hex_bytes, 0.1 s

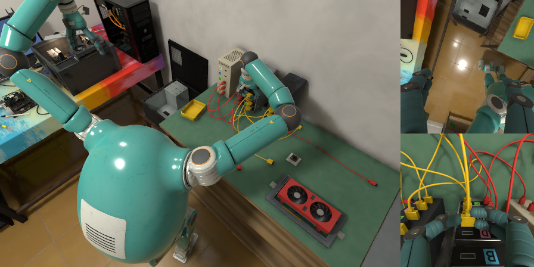R 204 786 837, 13 98 14, -76 0 65, 15, tips 0 -17 129, 12 12 129, -12 18 131. L -483 502 852, 0 100 0, 91 0 -41, 126, tips 0 75 145, 12 -74 147, -12 -74 147. Base. Camera 1722, -3 79 62, 100 4 0

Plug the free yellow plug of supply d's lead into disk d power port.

7DE8007F97F37DB802FF6800800800800800800800800800800800800800800800000800800800800800800800800800800800800
